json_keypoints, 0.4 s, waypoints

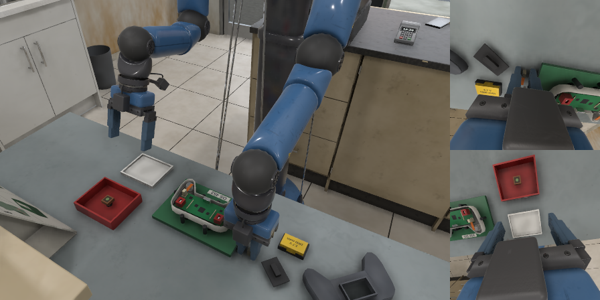R 506 -144 987, 35 0 -94, 0 -100 0, 94. L 572 219 878, 0 0 -100, 0 -100 0, 19. Base. Camera 934 371 1472, -67 -38 -64, -50 87 0
{"right": {"points": [464.1, -144.4, 1099.3, 505.7, -87.5, 986.7, 506.1, -201.5, 987.0]}, "left": {"points": [572.5, 219.1, 998.4, 572.2, 199.9, 878.4, 572.1, 238.7, 878.5]}, "base": [0.0, 0.0, 0.000]}

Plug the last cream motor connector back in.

{"right": {"points": [464.3, -144.4, 1099.2, 505.8, -87.5, 986.6, 506.3, -201.5, 986.8]}, "left": {"points": [572.5, 219.2, 999.1, 572.4, 209.3, 879.1, 572.3, 229.3, 879.1]}, "base": [-0.1, -0.1, 0.000]}
